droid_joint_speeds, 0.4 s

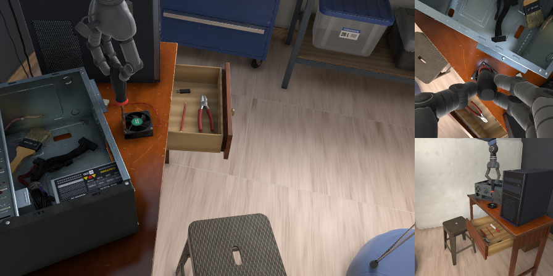R joints 113 60 -122 61 -85 15 163, 783 -797 921, 0 -1 -100, 27 -96 1, 22, tips 0 -20 174, 15 24 176, -15 25 177. Torso joints 601. Camera 1034 -144 1470, -42 -51 -75, -82 56 8

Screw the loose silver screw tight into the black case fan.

[0.08, 0.00, -0.05, 0.05, -0.01, -0.01, -0.23, 0.95, 0.000, 0.000, 0.000, 0.000, 0.000, 0.000, 0.000, 0.000, 0.000, -0.001]
